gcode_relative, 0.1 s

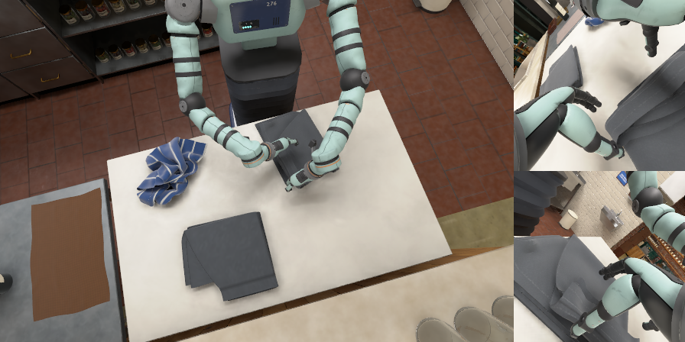R 450 26 912, -7 20 -98, -33 92 21, 81, tips 13 -10 103, 18 88 104, 4 89 105. L 582 61 914, -6 16 -99, -34 92 17, 69, tips 12 2 105, 18 -80 106, 3 -80 106. Base. Camera 828 -89 1943, -29 0 -96, 14 99 -4

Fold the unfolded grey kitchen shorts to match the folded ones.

T1 G91 G1 X-3.0 Y3.2 Z0.3 A-2.5 B-0.6 C-0.1 S80.4
T2 G91 G1 X-0.7 Y3.2 Z-0.2 A-2.8 B-1.2 C0.1 S69.4
